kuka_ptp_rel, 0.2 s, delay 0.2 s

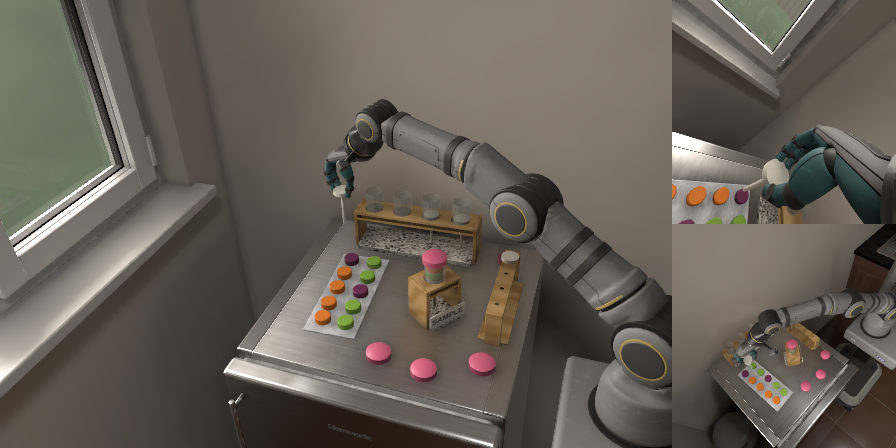R joints 24 53 2 32 -7 56 8, 657 -254 257, 4 -3 -100, 87 -50 5, 29, tips 13 18 104, 18 60 105, 3 60 105. Torso joints 574. Base. Camera 180 755 906, 37 -75 -55, -92 -39 -8

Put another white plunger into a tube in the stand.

PTP_REL {A1 -0.17, A2 -0.42, A3 -0.09, A4 0.66, A5 -0.10, A6 -0.26, A7 0.18}
GRIP(14.4)
SET_base({forward 0.8, left -47.5, turn_left 0.03})
